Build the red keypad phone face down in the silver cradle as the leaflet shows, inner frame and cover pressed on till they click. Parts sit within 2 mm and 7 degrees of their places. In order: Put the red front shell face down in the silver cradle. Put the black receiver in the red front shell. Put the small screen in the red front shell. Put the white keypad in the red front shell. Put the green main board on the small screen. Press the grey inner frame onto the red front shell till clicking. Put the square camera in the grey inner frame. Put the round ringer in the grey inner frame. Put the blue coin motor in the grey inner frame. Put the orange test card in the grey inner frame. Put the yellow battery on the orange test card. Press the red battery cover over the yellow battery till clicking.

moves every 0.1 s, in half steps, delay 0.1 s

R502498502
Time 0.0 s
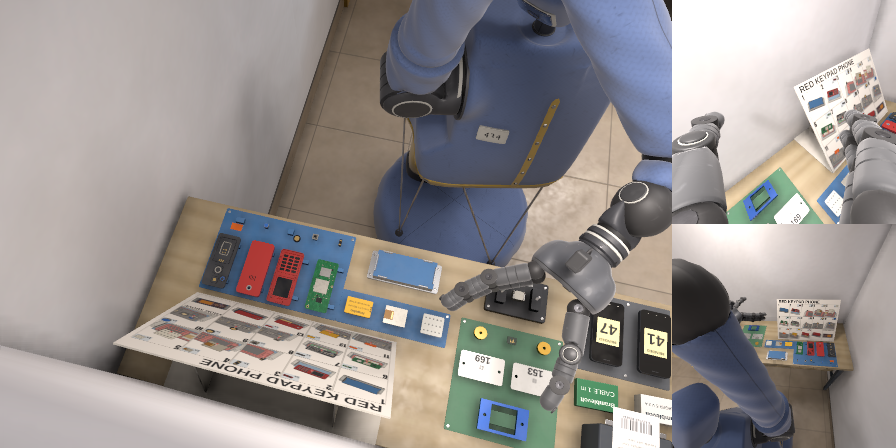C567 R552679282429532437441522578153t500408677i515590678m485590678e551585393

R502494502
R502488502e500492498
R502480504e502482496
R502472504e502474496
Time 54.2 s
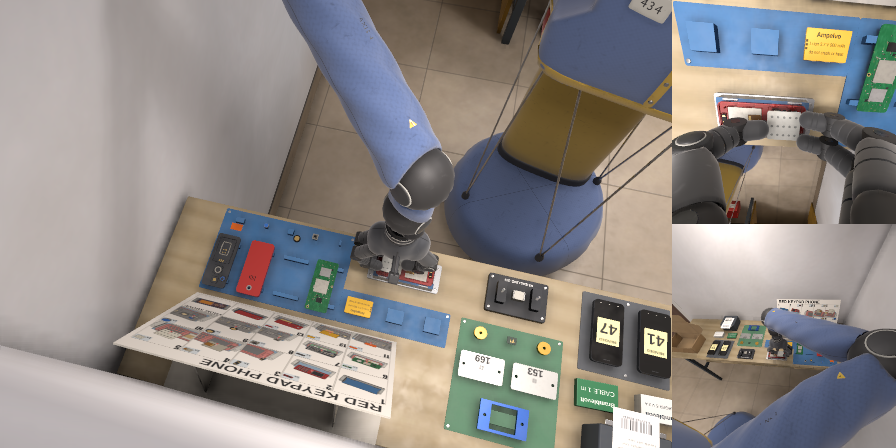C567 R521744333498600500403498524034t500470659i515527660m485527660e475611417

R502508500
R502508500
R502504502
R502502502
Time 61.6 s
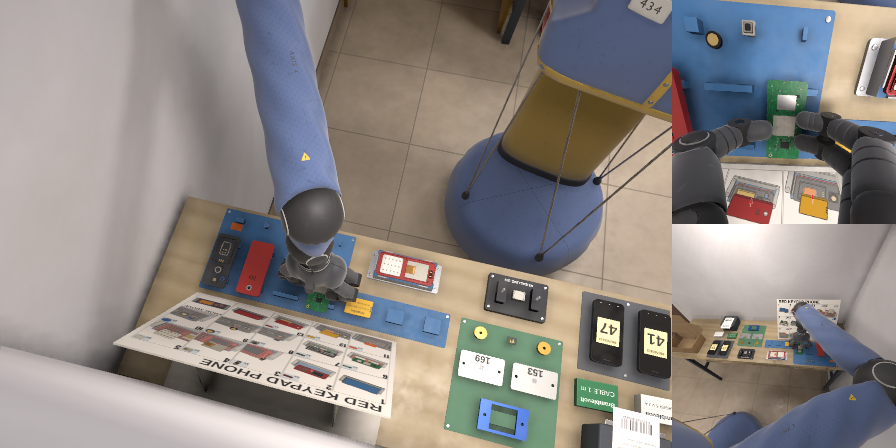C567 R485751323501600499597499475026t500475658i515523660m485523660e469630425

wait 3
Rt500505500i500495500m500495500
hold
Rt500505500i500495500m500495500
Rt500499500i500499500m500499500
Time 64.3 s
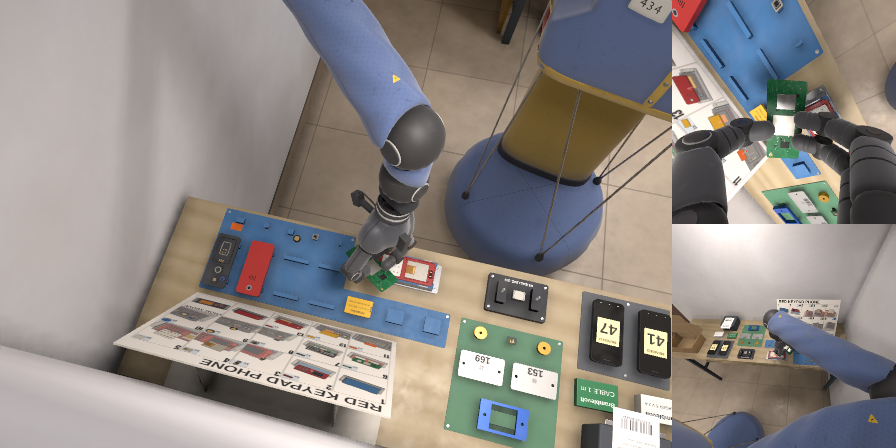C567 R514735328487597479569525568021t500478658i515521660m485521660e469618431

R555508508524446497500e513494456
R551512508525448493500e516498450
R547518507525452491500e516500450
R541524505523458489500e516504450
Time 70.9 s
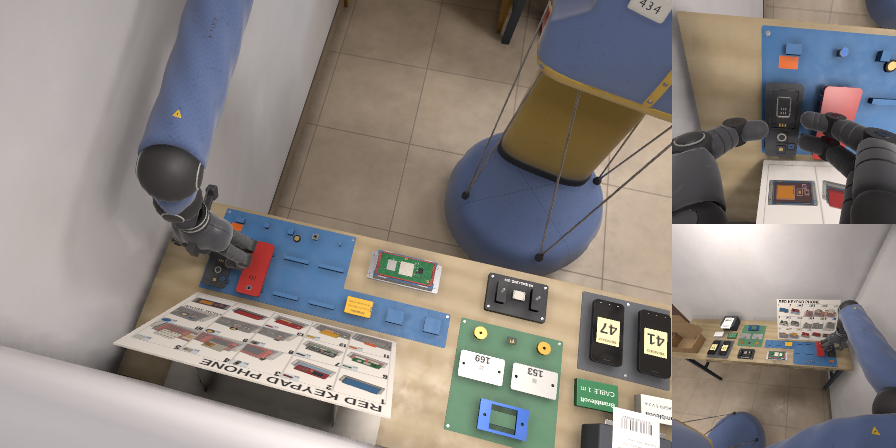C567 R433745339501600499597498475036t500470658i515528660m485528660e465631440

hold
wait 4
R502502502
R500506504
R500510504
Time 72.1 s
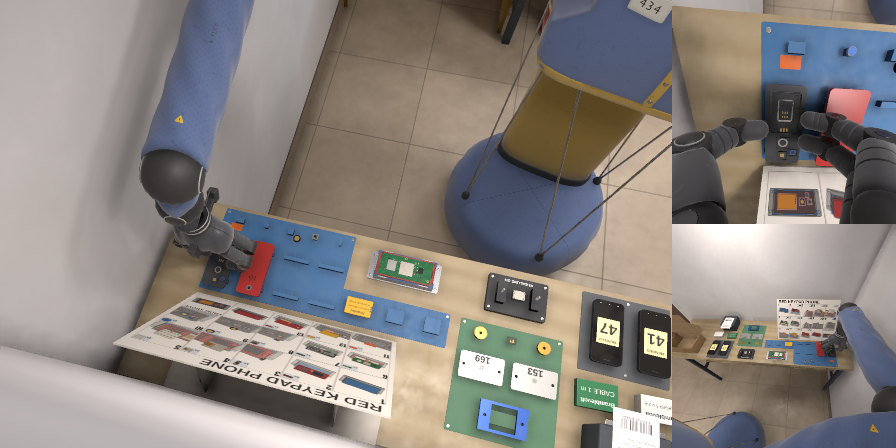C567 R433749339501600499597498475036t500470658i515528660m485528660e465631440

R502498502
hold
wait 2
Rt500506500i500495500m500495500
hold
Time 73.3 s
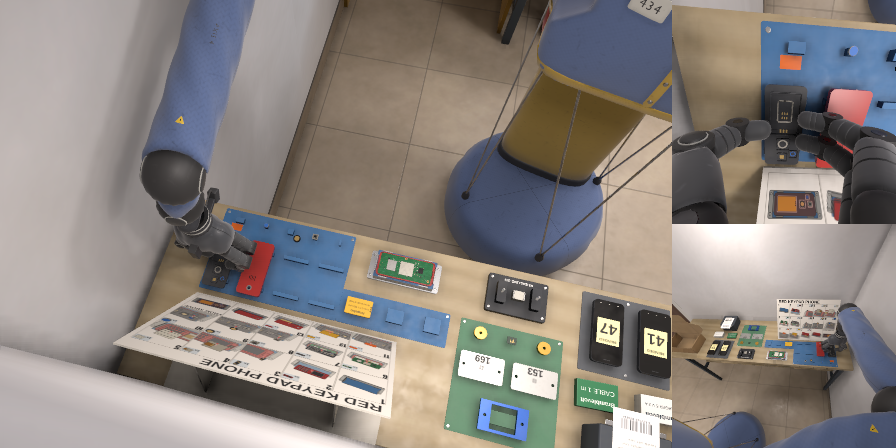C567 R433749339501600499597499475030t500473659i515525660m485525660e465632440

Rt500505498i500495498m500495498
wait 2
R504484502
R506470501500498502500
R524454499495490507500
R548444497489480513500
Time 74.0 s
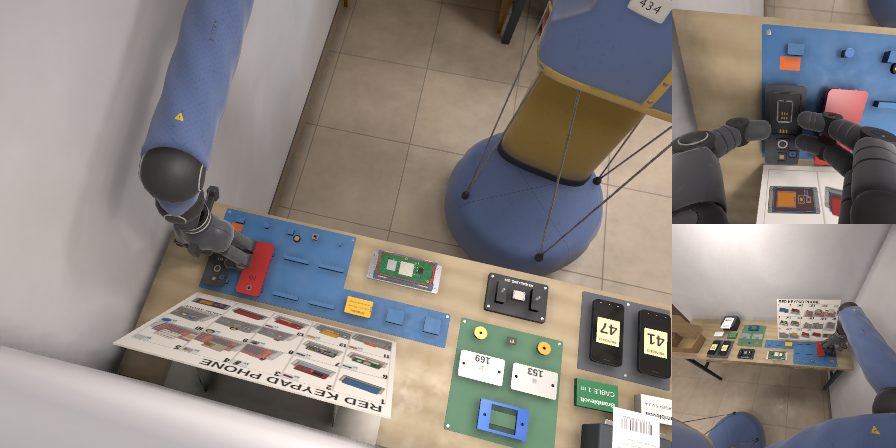C567 R433747339501600499597499476030t500473659i515525660m485525660e465631440

R572446500486468522500
R592454497483458528500e495484565
R604466496483454530500
R608474496487452530500
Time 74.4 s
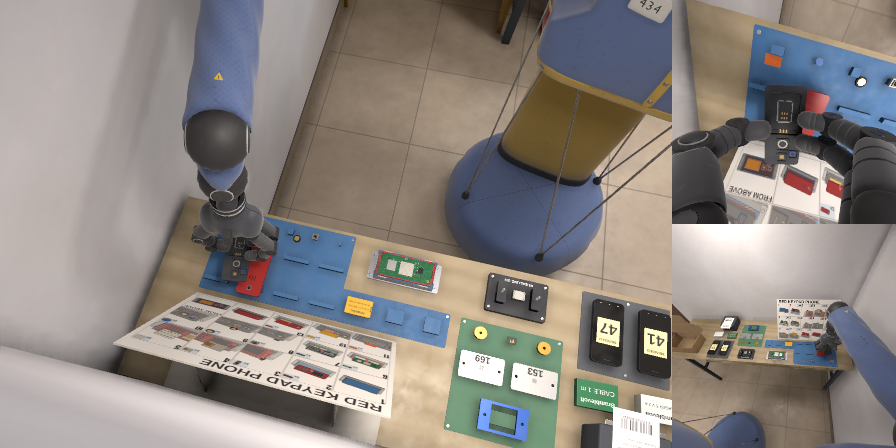C567 R447736338487598488599513498030t500473659i515525660m485525660e464626454

R608482496491452527500
R608486494495452523500e501494508
R608490494502452518500e503488488
R608492494508452513500e503490473
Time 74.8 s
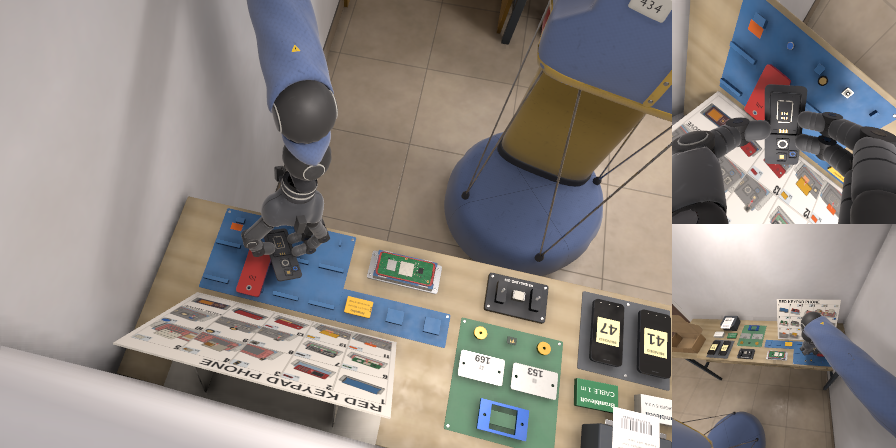C567 R470732337473593474589534531030t500473659i515525660m485525660e464625459

R608496494513452507500e504486465
R608498492516450502500e508480451
R606502490522450497500e513478436
R604504490527452493500e515480424
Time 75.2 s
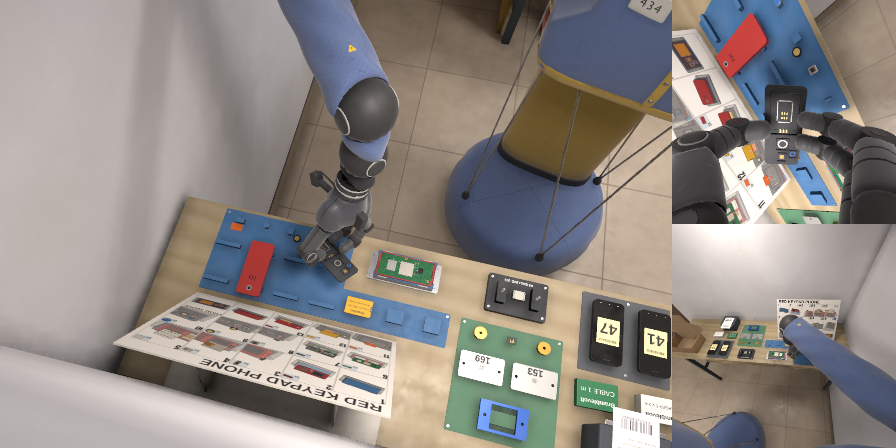C567 R493732335476593472569536563030t500473659i515525660m485525660e465620450

R602508490533452486500e519480417
R599514489534454484500
R589522490532458484500
R576528491526464485500
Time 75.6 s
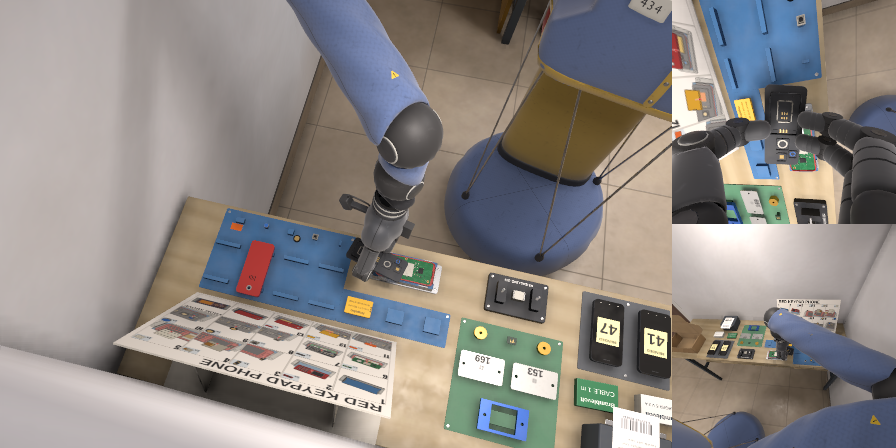C567 R515734333491599487543515589030t500473659i515525660m485525660e470615430

R552528496519476488500
R526526499509488493500
R510514499504496498500
R504502502
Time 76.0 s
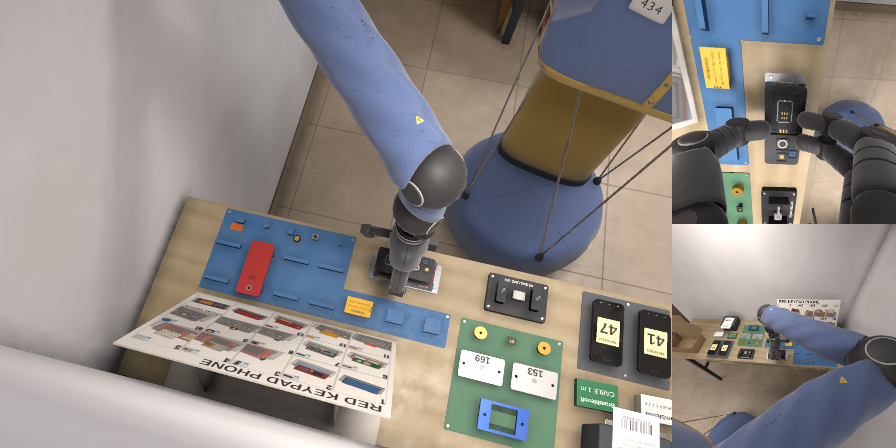C567 R526741332500600501525499597030t500473659i515525660m485525660e474617417

hold
hold
hold
hold
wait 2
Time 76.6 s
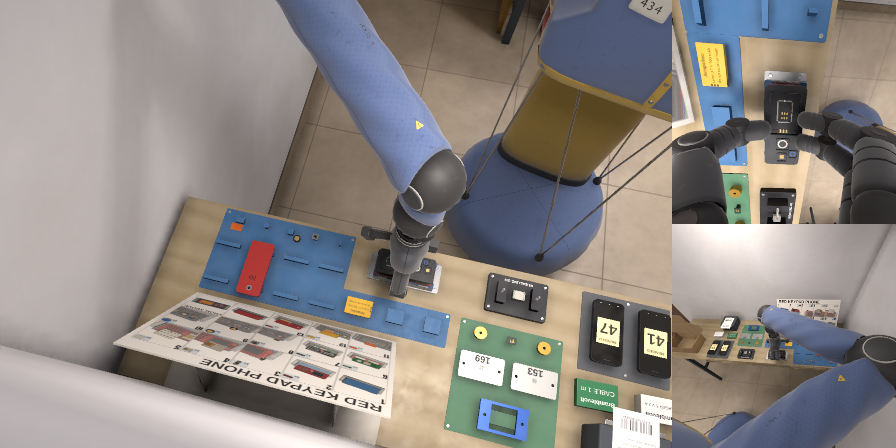C567 R526742332500600502525498597030t500473659i515525660m485525660e474617416

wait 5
R504502500498500500500
R504508500
R504510502
R504508502e500504498
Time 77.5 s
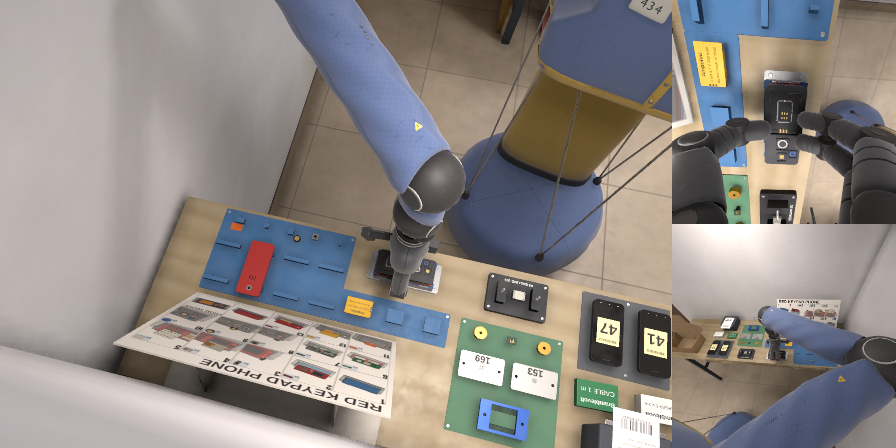C567 R527743331500600501525499597030t500473659i515525660m485525660e474618416

R504506500e500504498
R502504500e498502502
R502502500e498508500
Re498508500
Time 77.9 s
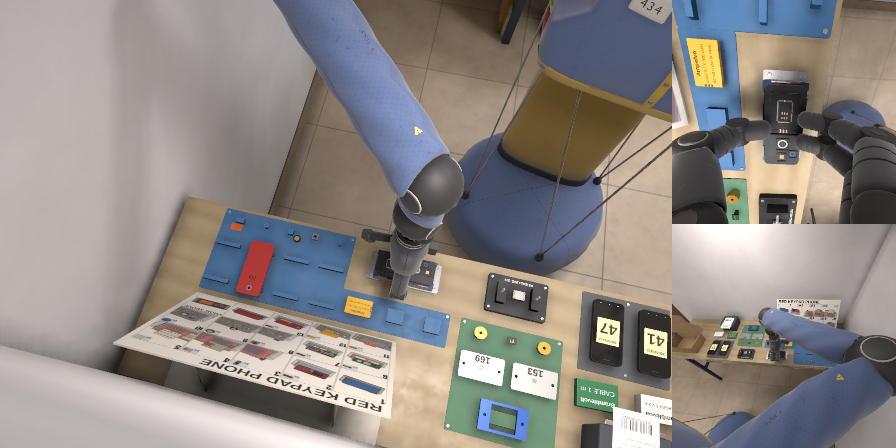C567 R527745331501600501525499597030t500473659i515525660m485525660e474618416

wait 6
R502502502
R502504502
R502508502
R502514502
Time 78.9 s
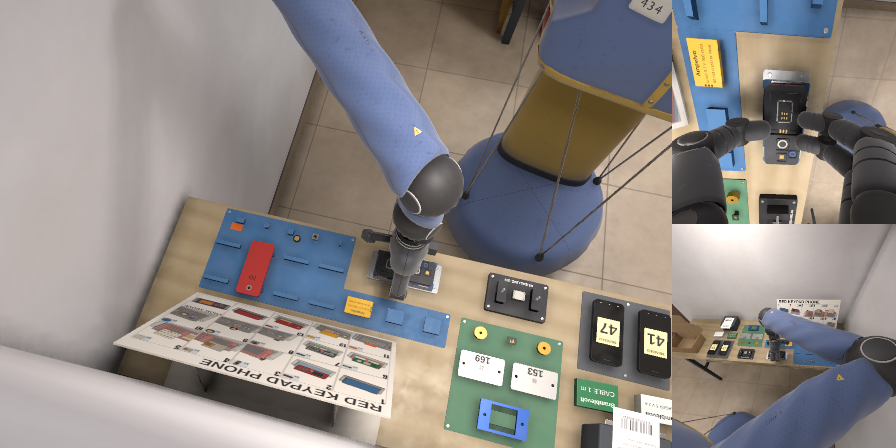C567 R527745331500600501525499597030t500473659i515525660m485525660e474619416

R502516502
R502518502
R502522502
R502524502500500500500
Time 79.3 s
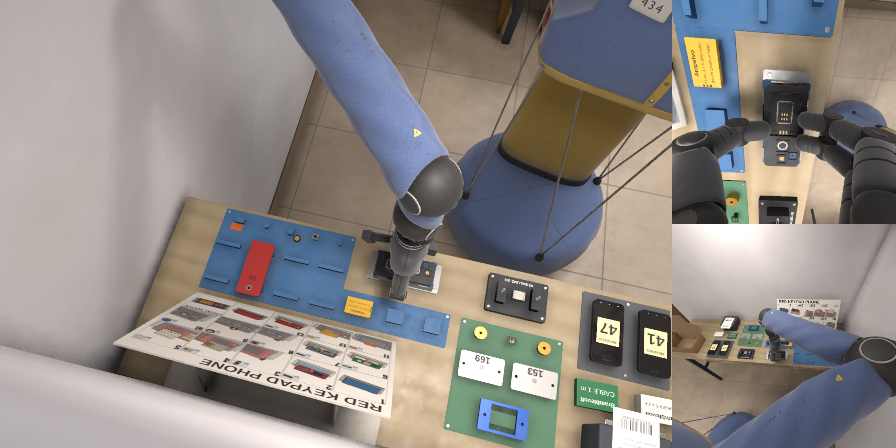C567 R527746331500600500525500597030t500473658i515525659m485525659e474620415

R502526502
R502526502
hold
hold
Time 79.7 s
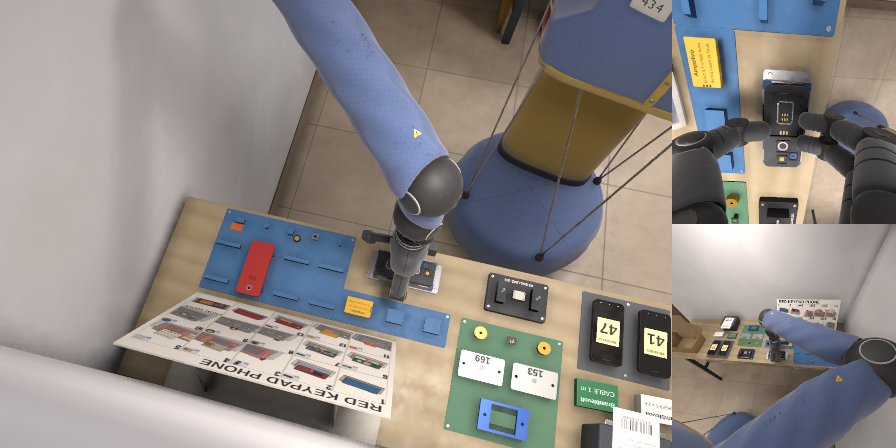C567 R527747331500600500525500597031t500473656i515526658m485526659e474620415

hold
R502516504
R502506504
R502500502
R502494502
R502492502
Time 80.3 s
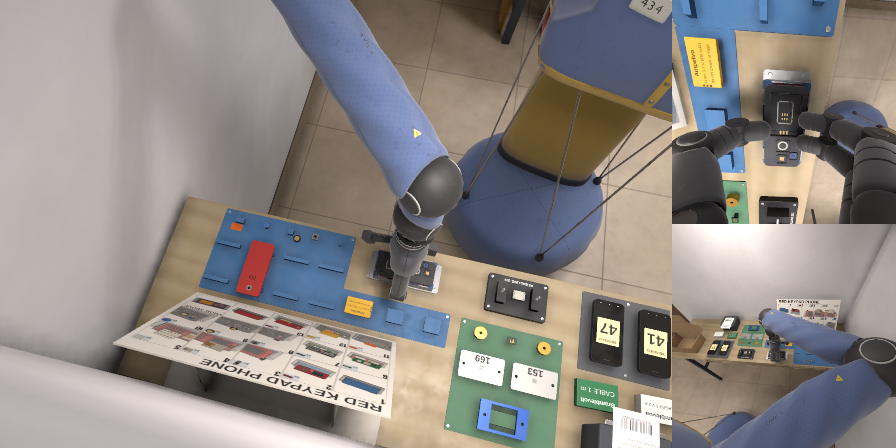C567 R527746331500600500525500597030t500473658i515526659m485526660e474620415

R502492502e500494502
hold
R504494502
hold
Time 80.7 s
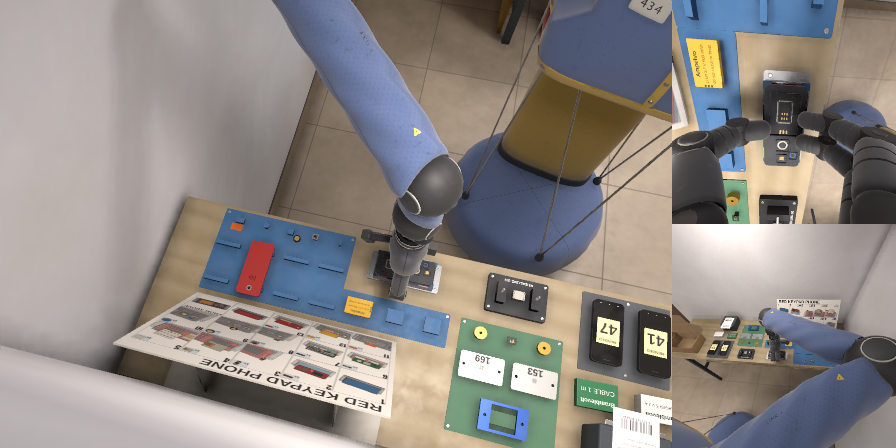C567 R527746331500600501525499597030t500473659i515525660m485525660e474619415

hold
Rt500504498i500497499m500497499
Rt500501500i500499500m500499500
Rt500499500i500501500m500501500
Rt500497500i500502500m500502500
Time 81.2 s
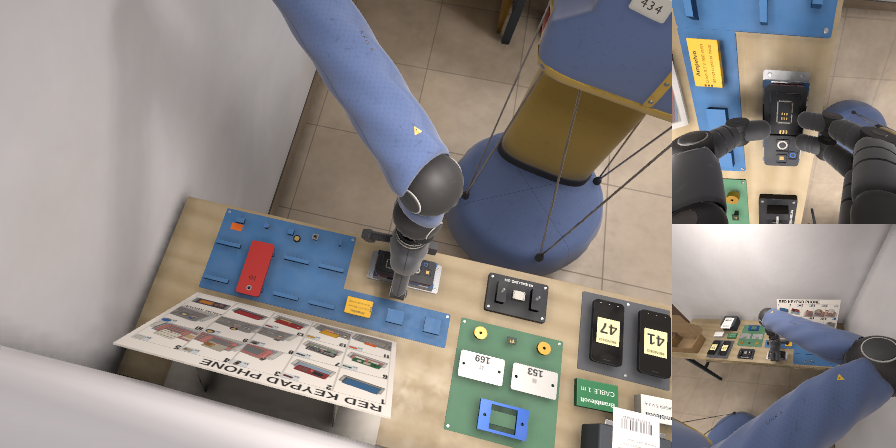C567 R527745331500600500525499597030t500473659i515525660m485525660e474619416

Ri500503500m500503500
Rm500503500
Ri500502500
hold
hold
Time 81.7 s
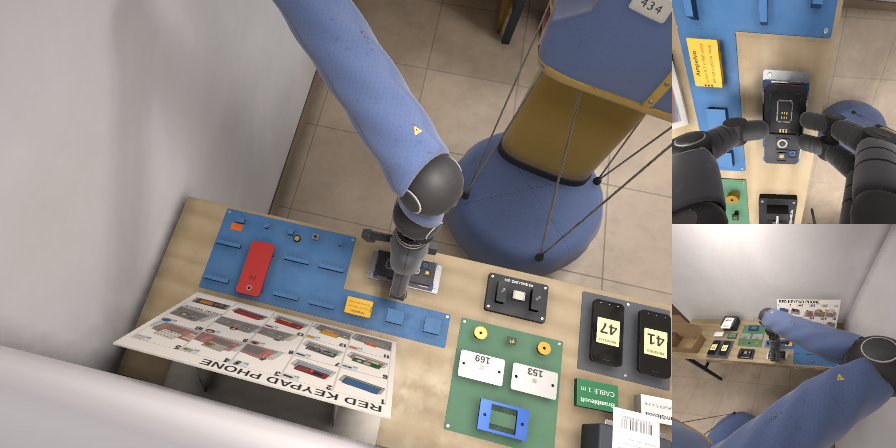C567 R527745331500600500525499597036t500470659i515528660m485528660e474619416

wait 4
R502486502t500510500i500492500m500491500
R500474502498502502500t500503499i500499499m500499499
R491464505493512505500t500505497i500496498m500496498
R479460510485526506500t500502500i500495500m500495500
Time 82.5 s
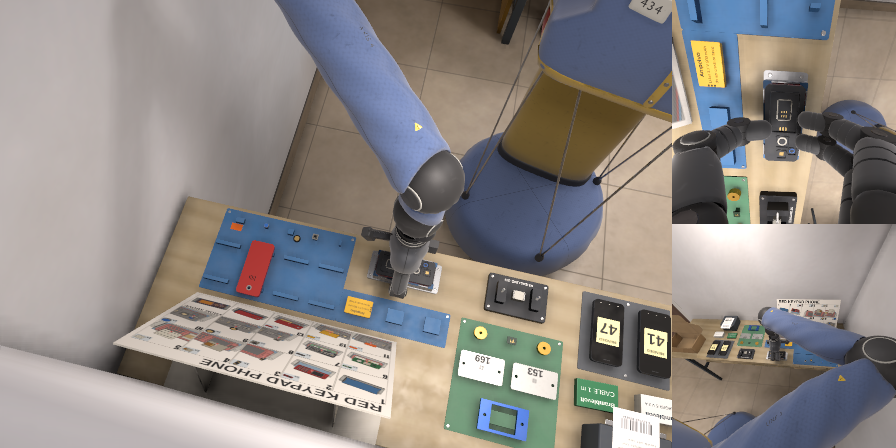C567 R527743332500600500525500597027t500475659i515525660m485524660e474617417

R468466518479538508500t500506501i500496501m500496501
R460474521477546509500t500502501i500496501m500496501e478504573
R458482519475550509500t500503500i500495500m500496500
R456486519475550507500t500502500m500496500
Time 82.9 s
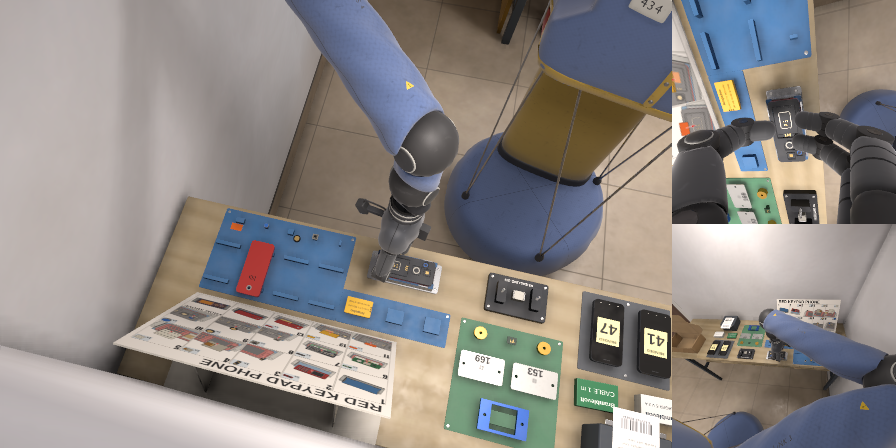C567 R519736334493599487549515586020t500479659i515521660m485521660e470617430

R454490521478552503500t500499500i500499500m500499500
R452492522480554498500t500504498i500496499m500496498
R452496520483554494500t500502500i500499500m500499500e488518558
R450498518489554491500t500503499i500497499m500497499
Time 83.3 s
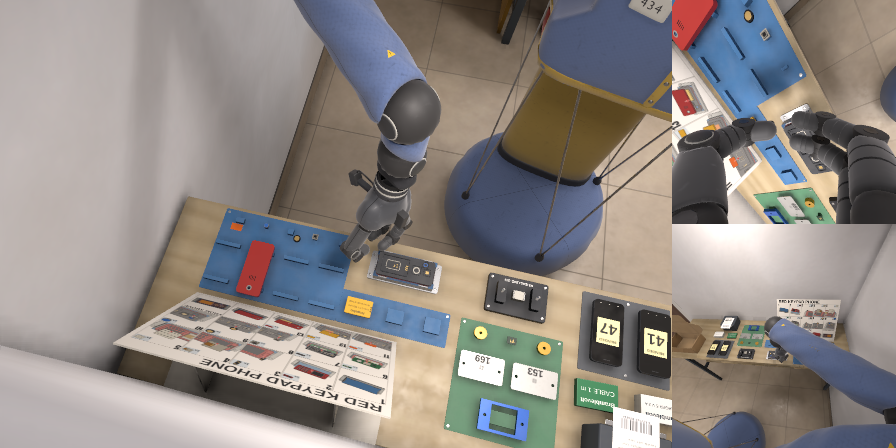C567 R509734338483595475577529557015t500480658i515517660m485517660e466621444

R450500518496554486500t500500501i500501501m500501501
R450504518500554484500
R450508518504552481500
R450510518510552479500e496510517
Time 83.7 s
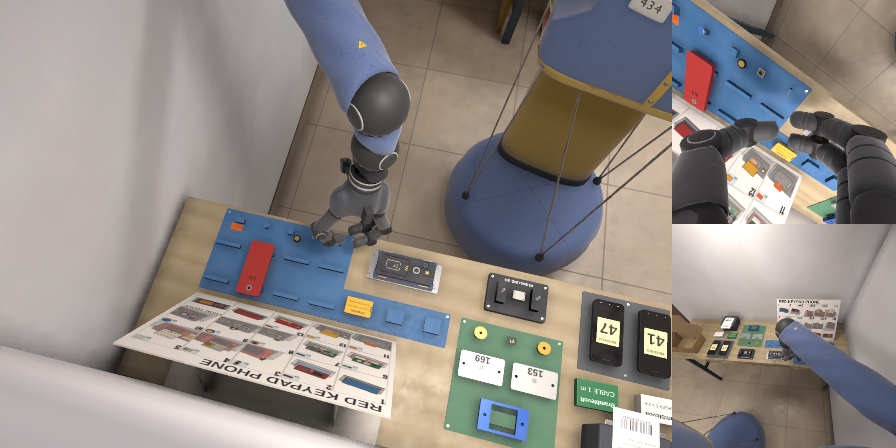C567 R497735342482596478596522519012t500482658i515516660m485516660e464623453

R453514515513550476500e498506502
R455520513515548476500e499510492
R459530513516544480500
R465538512516538484500
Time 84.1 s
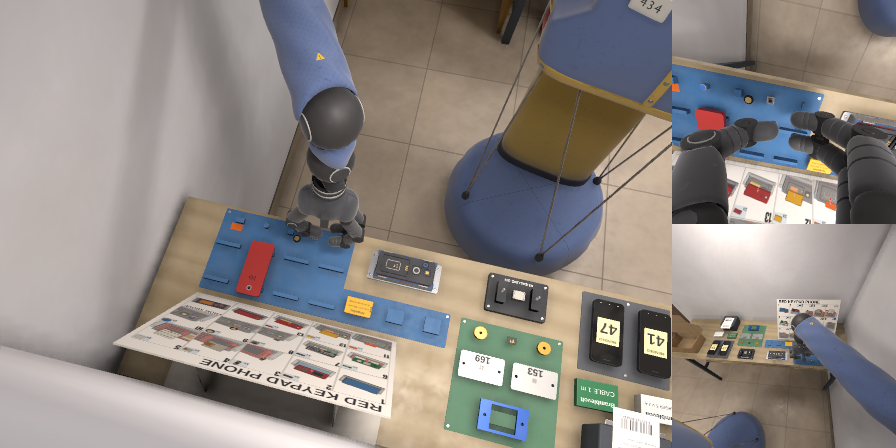C567 R487739346494599491598504483013t500482658i515517660m485517660e464625454

R479534506511524489500
R492528503506512495500
R500512502
hold
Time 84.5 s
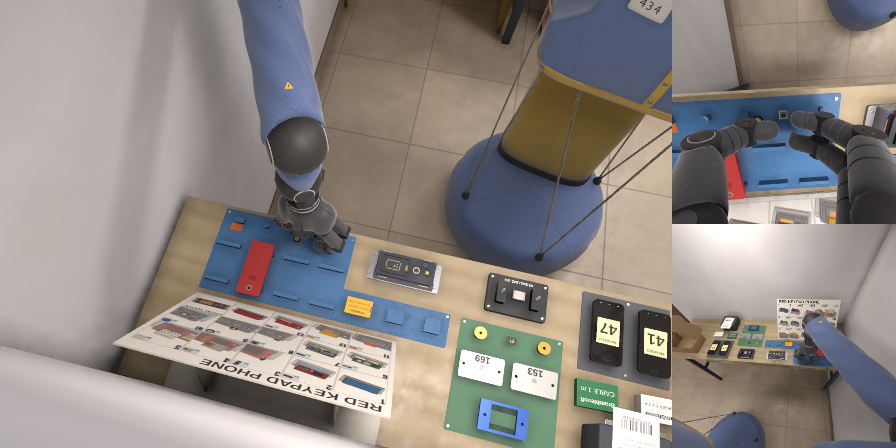C567 R481747348502600499593498464013t500482658i515517660m485517660e464629450

hold
R502498502
hold
hold
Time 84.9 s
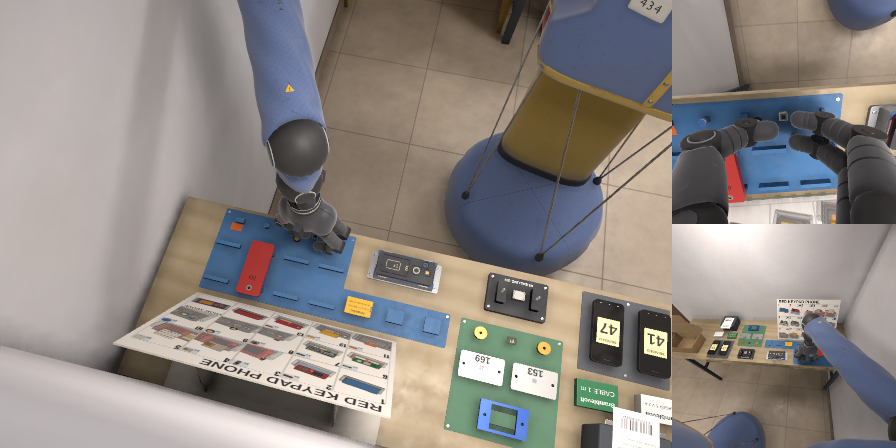C567 R481747348502600500593498463013t500482658i515517660m485517660e464629450

hold
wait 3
R502500500498498500500
R502504500
R502508502
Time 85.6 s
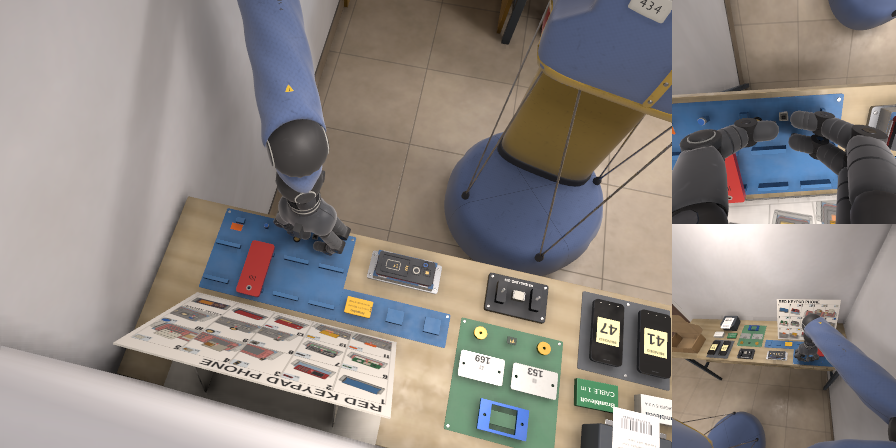C567 R481748348502600499593498464013t500482658i515517660m485517660e464629451

R502508502
R502506502
R502502502
R502500502
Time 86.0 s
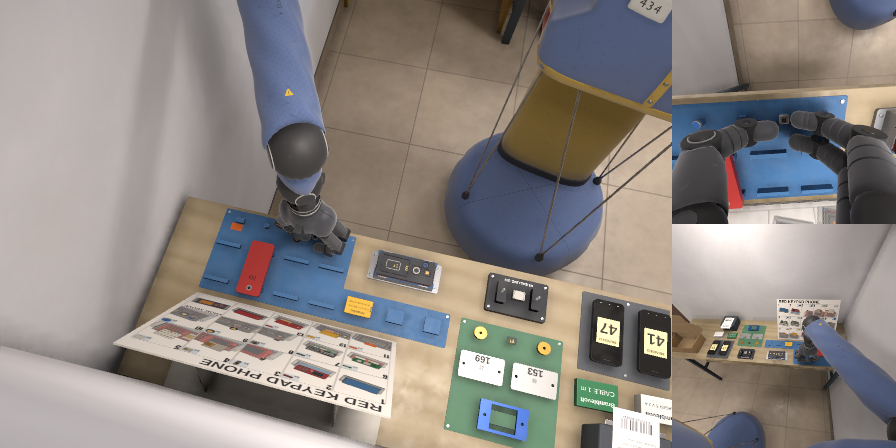C567 R481750348502600499593498464013t500482658i515517660m485517660e463630450

hold
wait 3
Rt500505500i500495500m500495500
hold
Ri500495500m500495500
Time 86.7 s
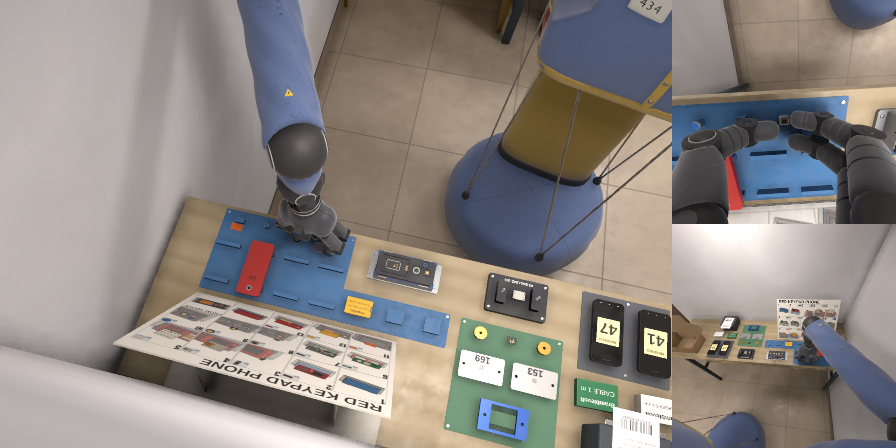C567 R481751348502600499593498464009t500484658i515515660m485515660e463631451

Rt500504500i500495500m500495500
Rt500499500i500499499m500495500
Ri500498499m500498500
Rt500501498i500497498m500500499
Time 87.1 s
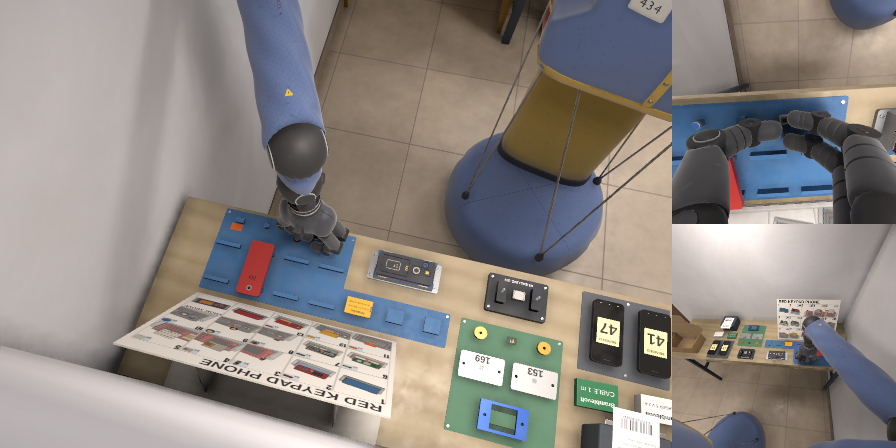C567 R481750348502600499593498464003t500486659i515513661m485509660e463631451

Rt500503498
Ri500497498m500500499
hold
Ri500496498
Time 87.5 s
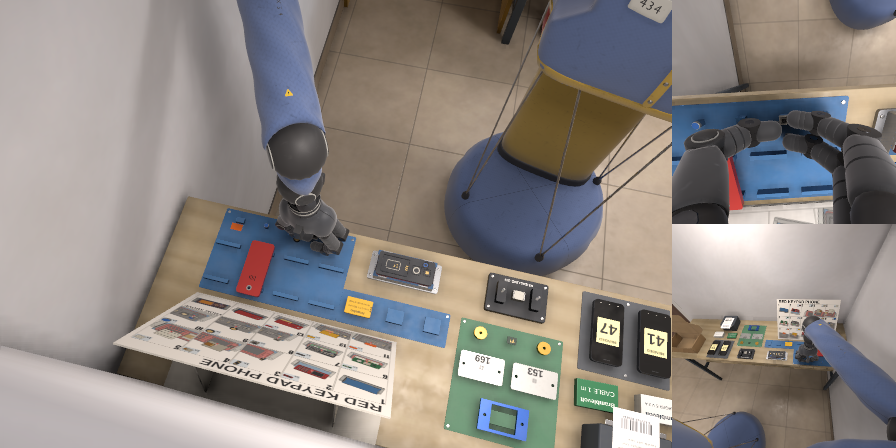C567 R481751348502600499593498464003t500486658i515513661m485509659e463631451

hold
hold
R502490500
R502480500
R508466499498500502500
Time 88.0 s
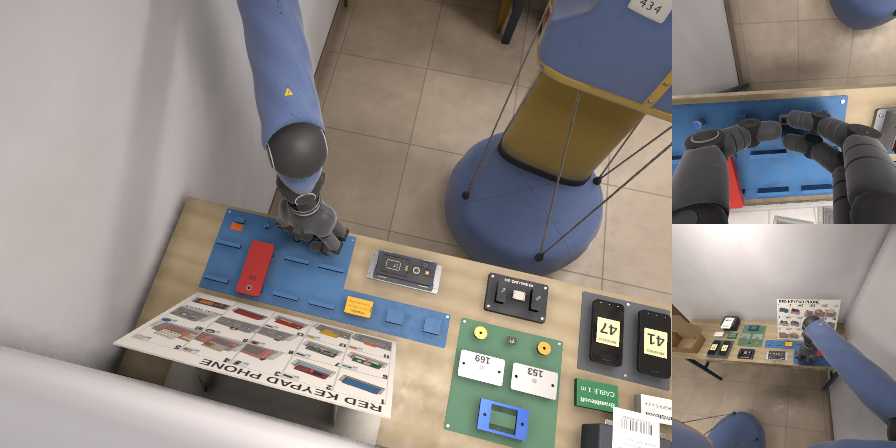C567 R481750348502600499593498464003t500486658i515513661m485509659e463631451

R516456498495500507500e501482512
R533450492487500514500e500480520
R551448486478500521500e501488522
R562456483474500523500e498496520
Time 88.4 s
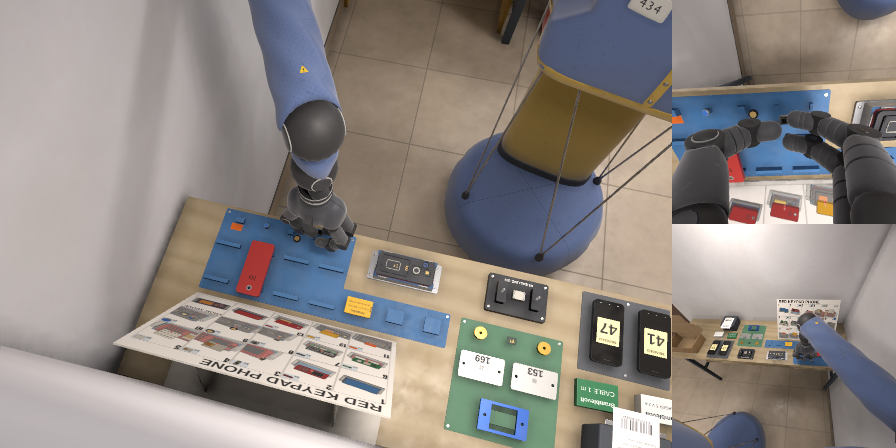C567 R486741346494599492593502464003t500486658i515513661m485509659e464627453

R570466480472500521500e501498506
R580474477472498519500e501494494
R589480472476498515500e503494471
R597486469484498504500e506490451
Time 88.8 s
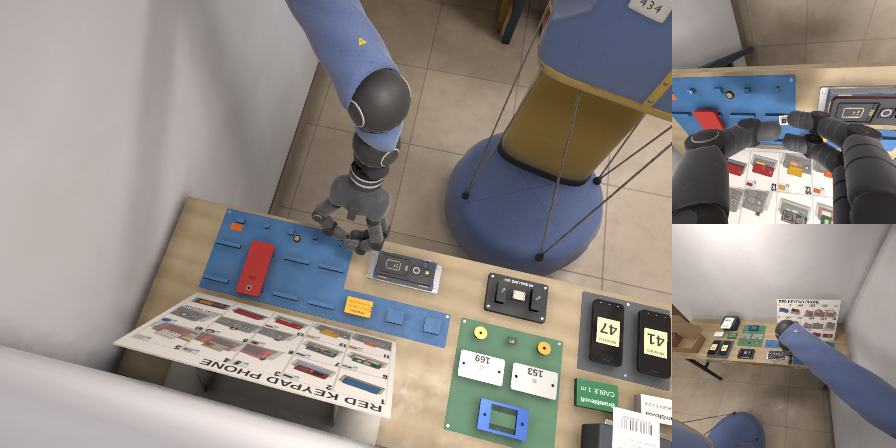C567 R501734341479594472593510464003t500486658i515513661m485509659e464625454

R599492465493498495500
R595498465507498487500
R589504466520500482500
R579508467526500479500e526486408
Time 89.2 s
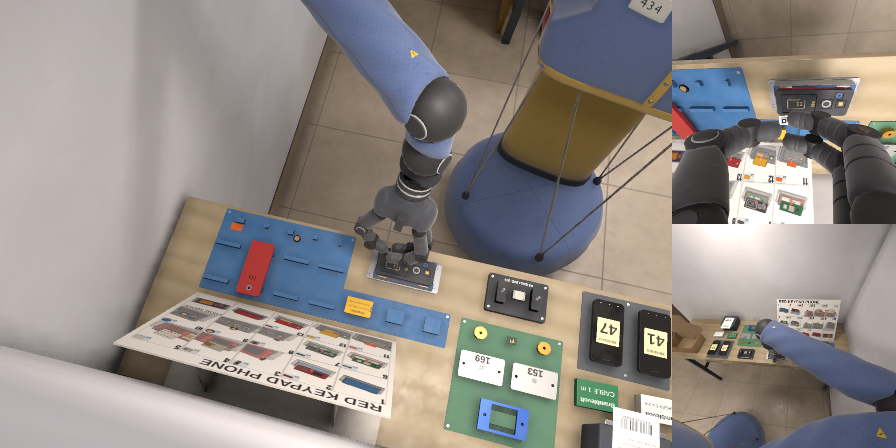C567 R521733333484594471593505464003t500486658i515513661m485509659e467621438

R567514472530500478500e526492414
R558520477530500480500e527500418
R548526480526500485500e526510425
R533528486519498490500
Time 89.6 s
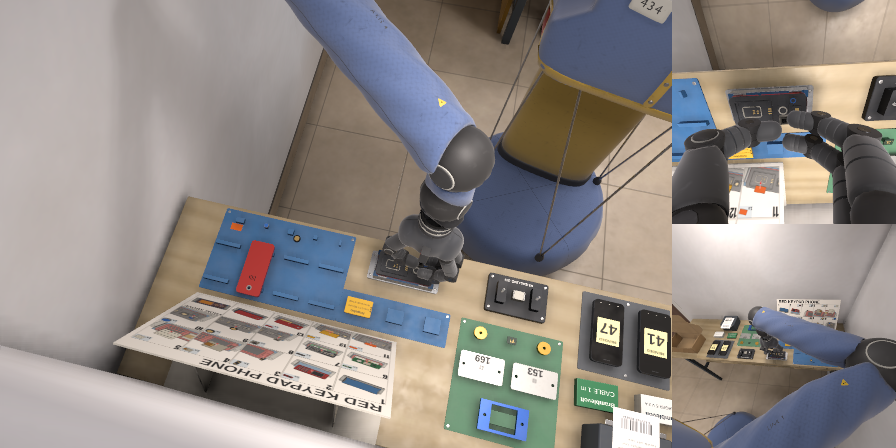C567 R535738328498600492593499464003t500486658i515513661m485509659e473619417

R517526494509500495500
R508514499504500498500
hold
hold
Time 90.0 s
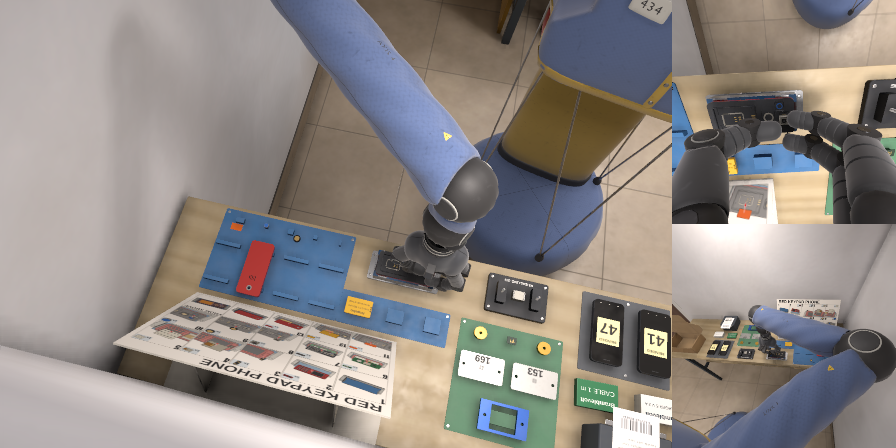C567 R538743326501600499594498465003t500486658i515513661m485509659e476621409

hold
hold
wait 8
R502502500500502500500
R502506500500504500500t500502500i500495497
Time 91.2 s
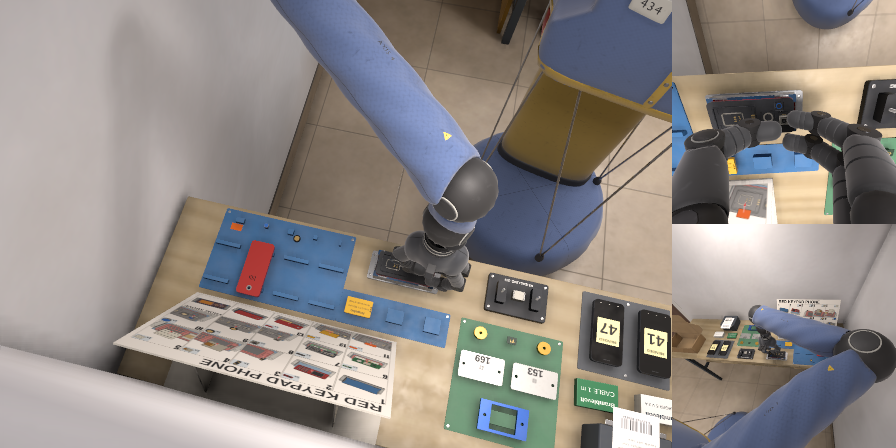C567 R538742326501600499594498465003t500486658i515513661m485509659e476621408

R502506500
R502506500498502500500
R502506500
R502504502
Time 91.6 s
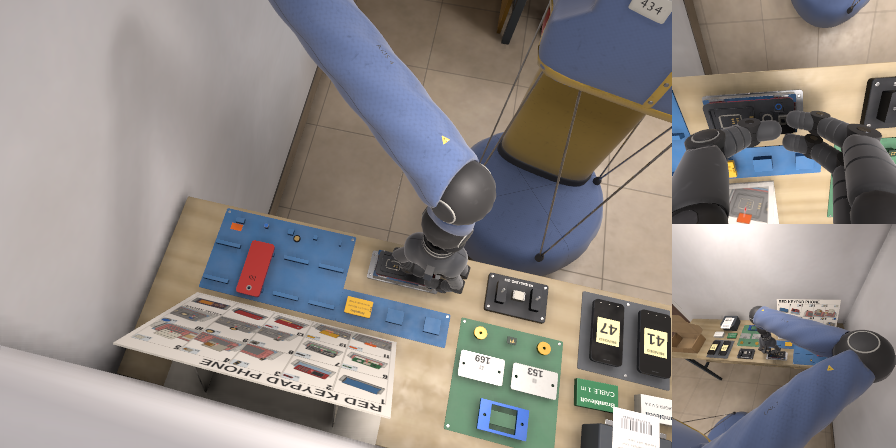C567 R538744326502600498593498463003t500485660i515512660m485509659e476623408

hold
hold
R502498500
hold
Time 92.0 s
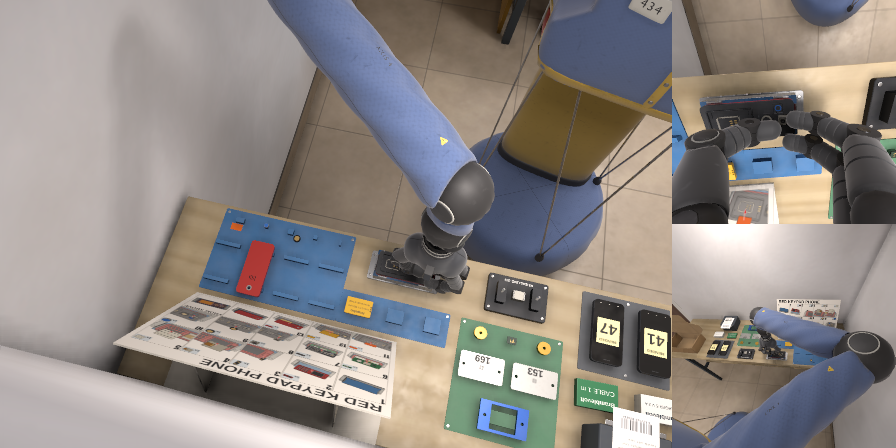C567 R538745326502600498593498463003t500485660i515512660m485509659e476623408

hold
Ri500497499
Rt500501500i500499500
Rt500499500i500501500m500501500
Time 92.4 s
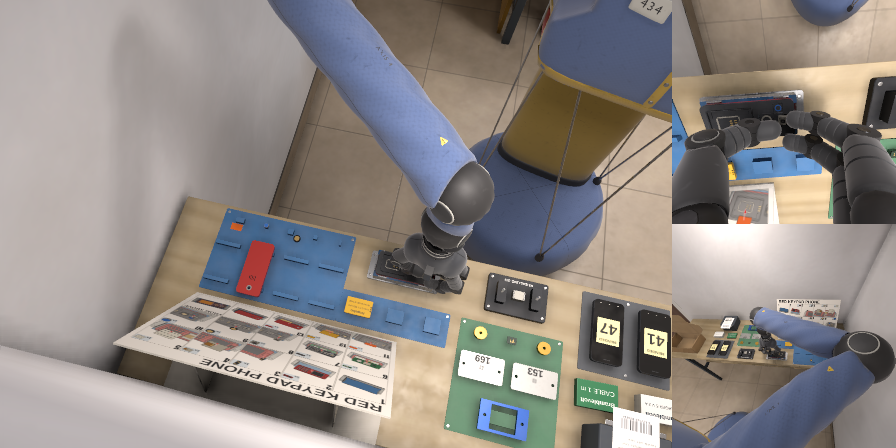C567 R538745326502600498593498463003t500485660i515512660m485509659e476623408

Rt500497500i500502500m500503500
Rt500496500i500504500m500504500
Rt500495500i500504500m500504500
Rm500503500
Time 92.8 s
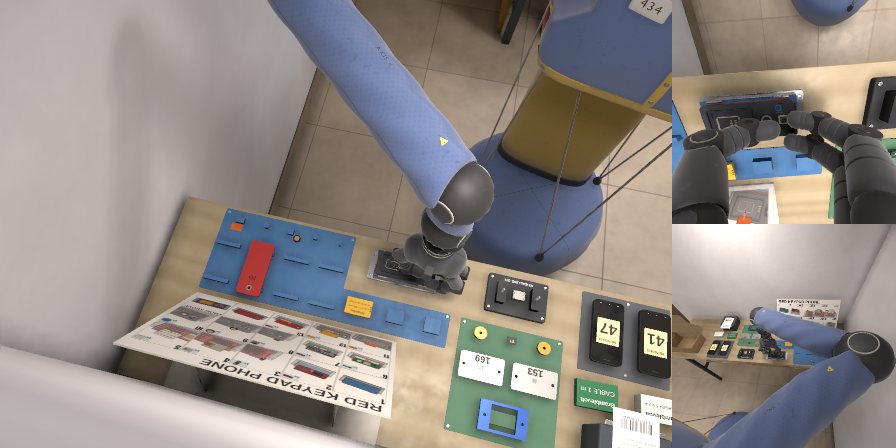C567 R538745326502600498593498463007t500483660i515514660m485511659e476623408

Rt500497500
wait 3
Rt500500501
hold
hold
R502486502
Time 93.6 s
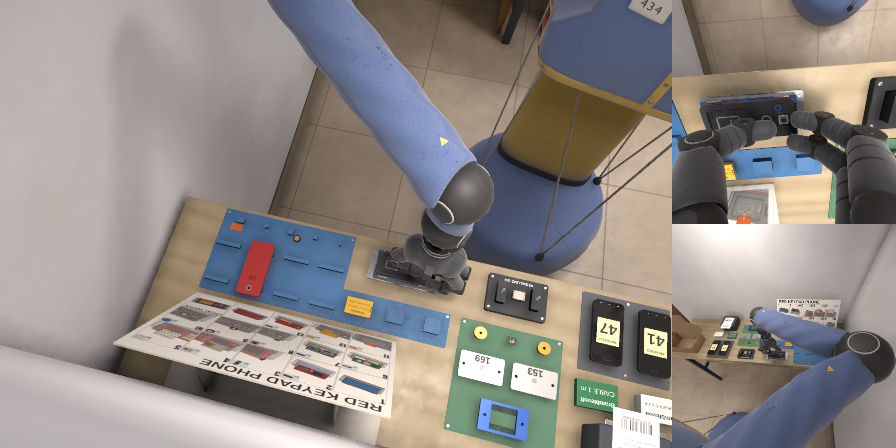C567 R538745326502600498593498463014t500480660i515516660m485514659e476623408

R498472502498498502500
R485456510492492503500t500501500m500502501
R468448520485484506500t500502499
R444452535475474513500e464486609
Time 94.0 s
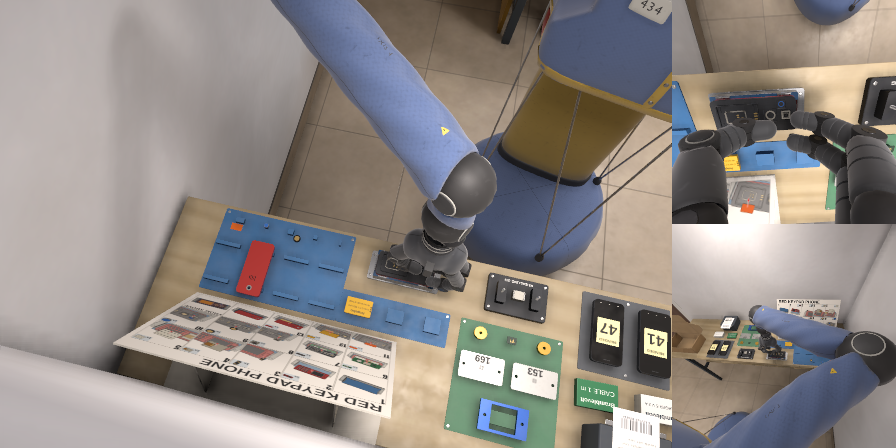C567 R537740327500600496594498465014t500480660i515517660m485515659e475621412

R424460543470464520500t500498499i500504500m500505500e461498633
R415472546476460521500t500489499i500512500m500513500e463512637
R412480544486458520500t500481502i500520504m500521504e470520628
R408488541500458514500t500481510i500526517m500526517e480520607
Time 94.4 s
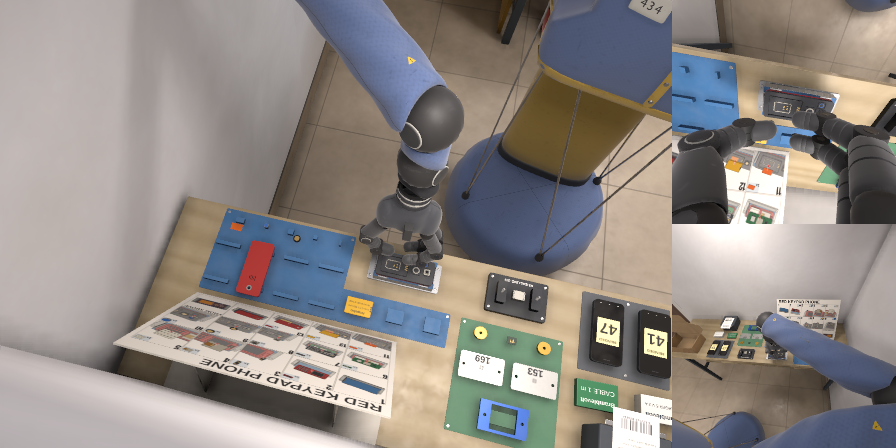C567 R521732335492597476599505489020t500478659i515520660m485520660e467620438

R408494541511460507500t500481517i500517515m500517515e488516586
R408498539524460495500m500508510e492514555
R410504539531460486500i500504504m500504504e498506520
R415510534533462476500e501500490
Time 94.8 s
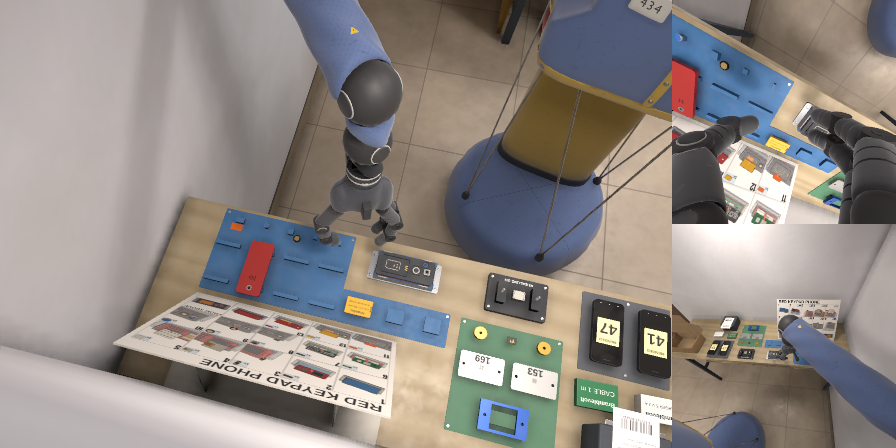C567 R501731344496598481598508521068t500454674i515544676m485544675e464623457

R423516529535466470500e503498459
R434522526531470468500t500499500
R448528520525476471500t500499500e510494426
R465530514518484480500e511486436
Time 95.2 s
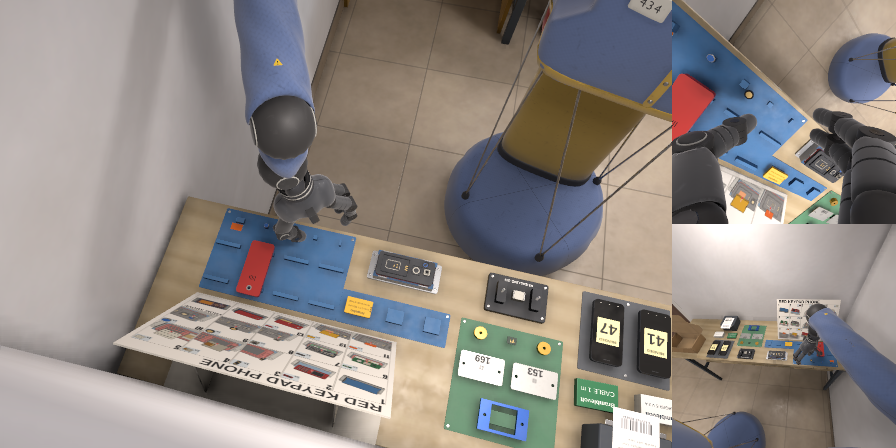C567 R484735351519598506588480544073t500452677i515547678m485547678e465623451

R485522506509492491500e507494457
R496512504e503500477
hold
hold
